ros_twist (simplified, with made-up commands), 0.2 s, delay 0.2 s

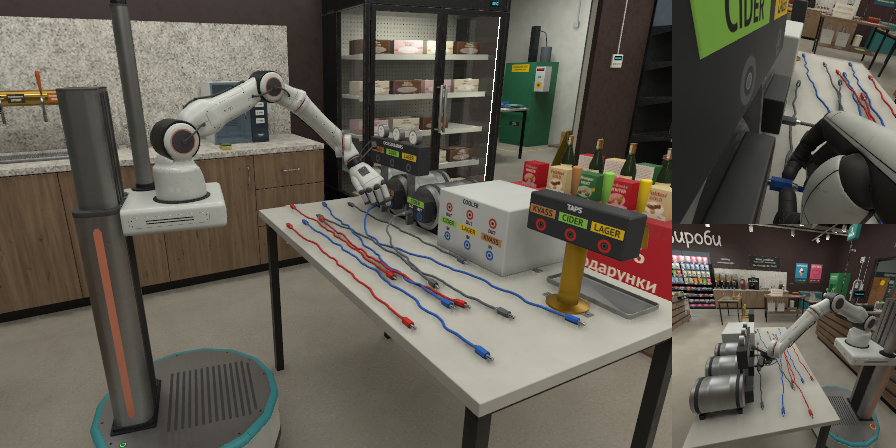R 801 129 863, 42 0 -91, 0 -100 0, 0, tips 20 56 153, 25 86 155, 9 64 89, -15 60 80, -31 59 72. Base. Camera 127 -1452 1362, 27 91 -32, 96 -29 -1

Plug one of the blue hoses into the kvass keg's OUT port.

twist: {linear: {x: -0.006, y: -0.003, z: 0.001}, angular: {x: -0.02, y: 0.01, z: 0.03}}
gripper: {position: 0.000}
thumb: {thumb_x: 0.000, thumb_y: 0.000, thumb_z: 0.000}
index: {index_x: 0.000, index_y: 0.000, index_z: 0.000}
middle: {middle_x: 0.000, middle_y: 0.000, middle_z: 0.000}
ring: {ring_x: 0.000, ring_y: 0.000, ring_z: 0.000}
little: {little_x: 0.000, little_y: 0.000, little_z: 0.000}
cmd_vel: {linear: {x: 0.000, y: 0.000}, angular: {z: 0.00}}
